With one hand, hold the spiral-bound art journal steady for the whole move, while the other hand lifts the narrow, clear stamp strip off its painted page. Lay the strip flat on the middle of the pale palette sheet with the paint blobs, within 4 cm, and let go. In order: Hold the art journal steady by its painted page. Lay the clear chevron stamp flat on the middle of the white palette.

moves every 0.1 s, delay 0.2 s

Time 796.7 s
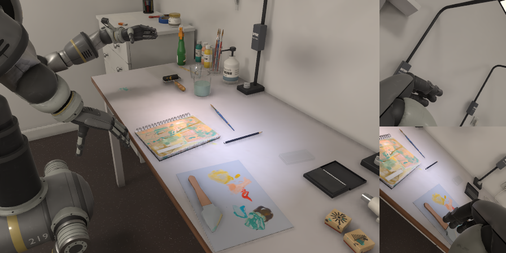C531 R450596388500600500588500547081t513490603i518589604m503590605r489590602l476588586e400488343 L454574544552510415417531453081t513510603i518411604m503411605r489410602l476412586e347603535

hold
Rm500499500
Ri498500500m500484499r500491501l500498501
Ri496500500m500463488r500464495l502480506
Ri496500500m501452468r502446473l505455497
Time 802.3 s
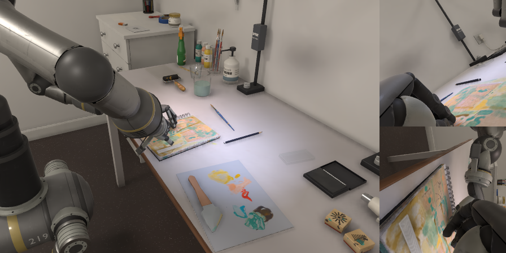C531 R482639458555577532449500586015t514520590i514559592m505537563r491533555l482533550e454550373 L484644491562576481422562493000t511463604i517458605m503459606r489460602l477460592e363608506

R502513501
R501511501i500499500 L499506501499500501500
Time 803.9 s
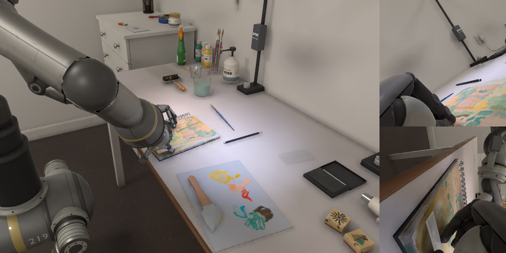C531 R483647459556576533450500587005t515526590i515549591m505537561r491533554l482533549e454555377 L484644491562576481422562492000t511464604i517459605m503459606r489460602l477460592e363608506

R501492500i501495498r500500498
R500489501t500503499i501497499m500500497r500500498l500500498
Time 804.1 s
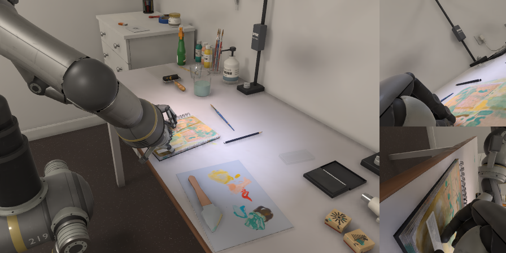C531 R483646459556576532450500587005t515526590i515549591m505537559r491533553l482533548e454554376 L484644491562576481422562492000t511464604i517459605m503459606r489460602l477460592e363608506

R500486501r500501498
R501485500i500497499l500501499
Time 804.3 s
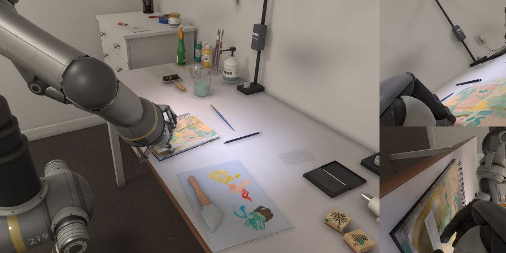C531 R483644459556576533450500587005t515526590i515549592m505537558r492533552l483533547e454553375 L484644491562576481422562492000t511464604i517459605m503459606r489460602l477460592e363608506

R501489500
R500495501
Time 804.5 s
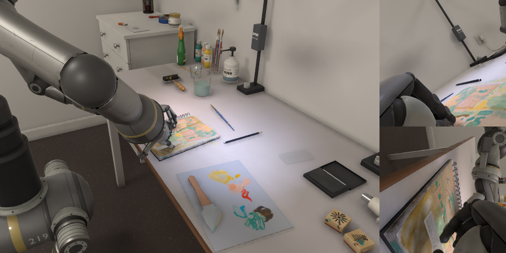C531 R483641459556576533450500587005t515526590i516549592m505537556r492534551l482533546e454550374 L484644491562576481422562492000t511464604i517459605m503459606r489460602l477460592e363608506

hold
R501500500
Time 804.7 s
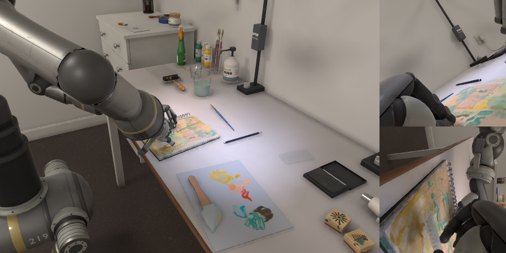C531 R483639459556576533450500587005t515526590i515549592m505537556r492534550l482534545e454549374 L484644491562576481422562492000t511464604i517459605m503459606r489460602l477460592e363608506

hold
Rm500500501l500500501
R505498496500503500500
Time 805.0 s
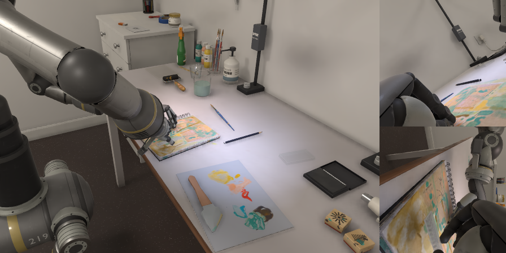C531 R483639459556576533450500587005t515526590i515549592m505537556r492534550l482534545e454549374 L484644491562576481422562492000t511464604i517459605m503459606r489460602l477460592e363608506

R511494488500508500500
R518491478500513500500
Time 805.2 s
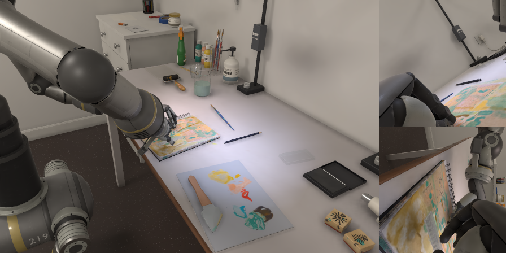C531 R484638458556576532451500587005t515526590i515549592m505537556r492534550l482534546e454549373 L484644491562576481422562492000t511464604i517459605m503459606r489460602l477460592e363608506

R524491471500516500500
R529491466500517500500
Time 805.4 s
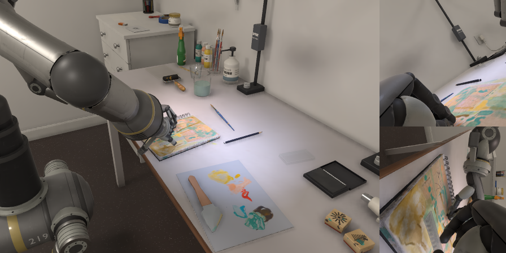C531 R488636454559576527459500591005t515526590i515549592m505537557r492534550l482534546e450550368 L484644491562576481422562492000t511464604i517459605m503459606r489460602l477460592e363608506

R532492462500518500500
R533495461500517500500
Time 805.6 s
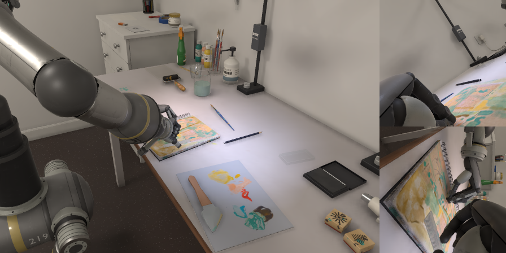C531 R493634446562576519471500596005t515526590i515549592m505537557r492534550l482534546e446552363 L484644491562576481422562492000t511464604i517459605m503459606r489460602l477460592e363608506

R533497461499517500500
R534498462500517500500
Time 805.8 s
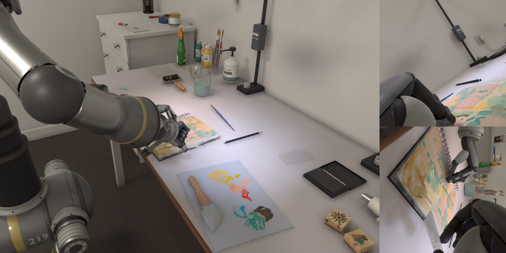C531 R500633437563577511484500599005t515526590i515549592m505537557r492534550l482534546e442552359 L484644491562576481422562492000t511464604i517459605m503459606r489460602l477460592e363608506

R534501461500517500500
R534504462500517500500
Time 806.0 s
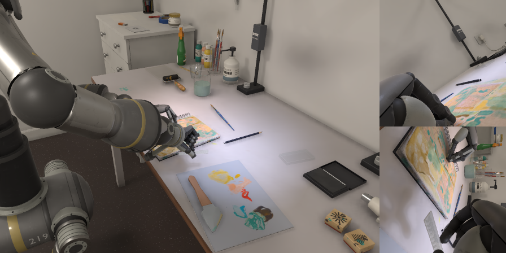C531 R507633429564577503496500600005t515526590i515549592m505537557r492534550l482534546e440553357 L484644491562576481422562492000t511464604i517459605m503459606r489460602l477460592e363608506

R532507464500517500500
R530509467500518500500
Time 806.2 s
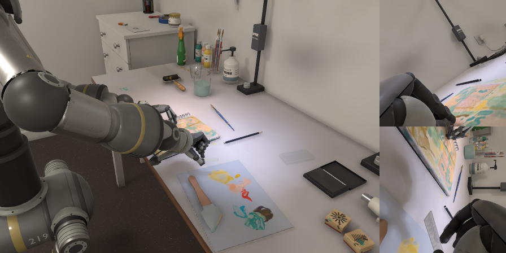C531 R514633420564577495509500600005t515526590i515549592m505537557r492534550l482534546e439554356 L484644491562576481422562492000t511464604i517459605m503459606r489460602l477460592e363608506

R527512470499518500500
R522514476499516500500
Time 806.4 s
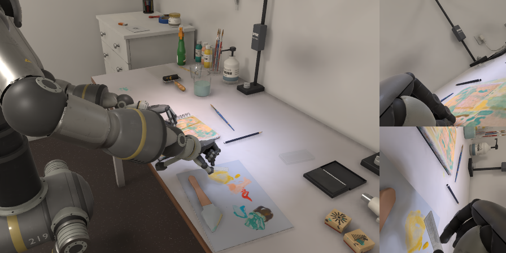C531 R520635413563577487521500598005t515526590i515549592m505537557r492534550l482534546e437557357 L484644491562576481422562492000t511464604i517459605m503459606r489460602l477460592e363608506

R517515482500513500500t499503499i501496498r500501500
R512517487500509500500
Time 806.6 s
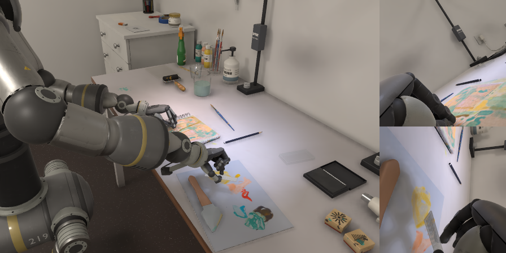C531 R524637408561577480531500595005t515526590i515549592m505537557r492534550l482534546e437560357 L484644491562576481422562492000t511464604i517459605m503459606r489460602l477460592e363608506

R508519492
R505518496
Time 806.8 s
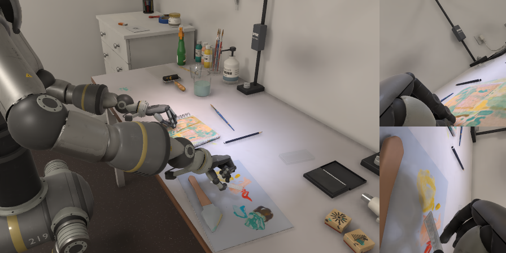C531 R527641404558577474540500592005t514526591i515549592m505537557r492535550l482534546e436566360 L484644491562576481422562492000t511464604i517459605m503459606r489460602l477460592e363608506

R502514499
R501509500
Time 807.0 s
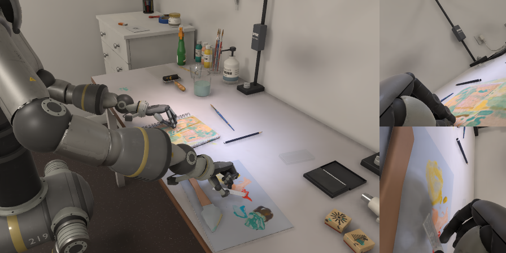C531 R528645402558577474541500591005t514526591i515549592m505537557r492535550l482534546e437568362 L484644491562576481422562492000t511464604i517459605m503459606r489460602l477460592e363608506

R500507501i500497498
R501504501t500501499i500499499
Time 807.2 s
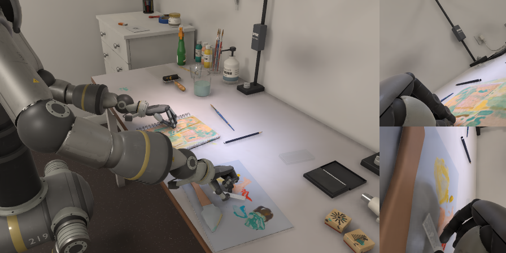C531 R528647402558577474541500591005t514526591i515549592m505537557r492535550l482534546e437569363 L484644491562576481422562492000t511464604i517459605m503459606r489460602l477460592e363608506

Rt500499500i501500500
Ri500501500
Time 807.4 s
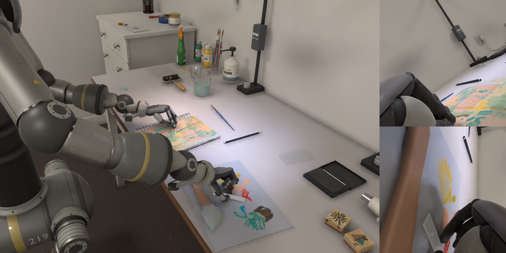C531 R528648402559577474540500591005t514526591i515549592m505537557r492535550l482534546e437570364 L484644491562576481422562492000t511464604i517459605m503459606r489460602l477460592e363608506

hold
Rt500497500i499506500m500500502r500500502l500500501
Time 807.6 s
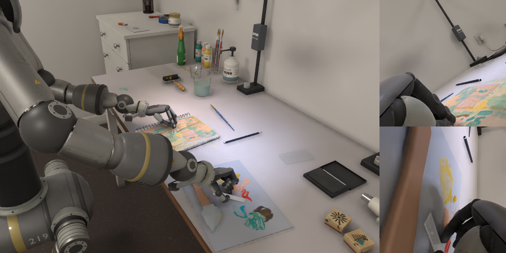C531 R528648402559577474540500591006t514525590i516549592m505537557r492535550l482534546e437570364 L484644491562576481422562492000t511464604i517459605m503459606r489460602l477460592e363608506

Rt500495501i499507500m500500504r500499503
Rt500497500m500500504r500499504l500500501
